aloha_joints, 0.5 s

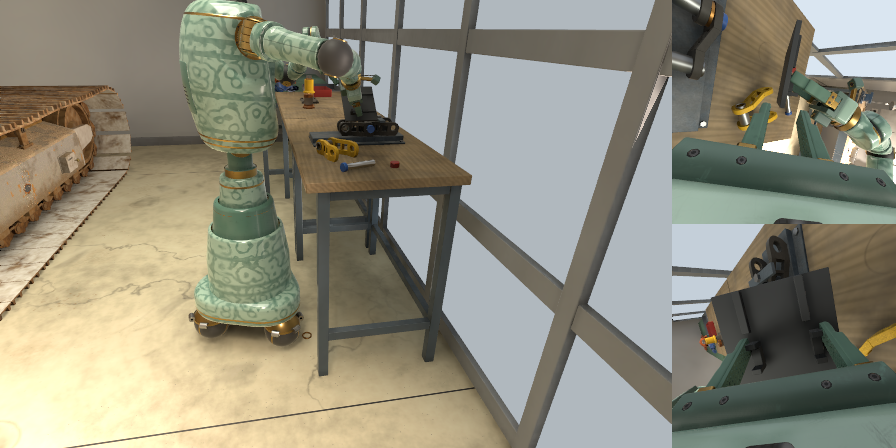R joints 80 69 -91 134 -133 42 84, 428 -148 1038, 47 60 -65, -12 -69 -72, 87. L joints 58 24 -51 129 89 -94 111, 388 -37 1114, 24 -72 -65, -14 -69 71, 34. Torso joints 372. Base. Camera -217 -1544 1281, 34 83 -44, 93 -37 2
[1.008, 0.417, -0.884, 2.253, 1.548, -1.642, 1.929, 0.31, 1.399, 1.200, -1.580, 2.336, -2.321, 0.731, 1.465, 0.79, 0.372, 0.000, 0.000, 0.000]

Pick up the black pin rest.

[0.960, 0.326, -0.948, 2.158, 1.408, -1.607, 1.885, 0.31, 1.398, 1.202, -1.580, 2.337, -2.322, 0.728, 1.466, 0.69, 0.372, 0.000, 0.000, 0.000]
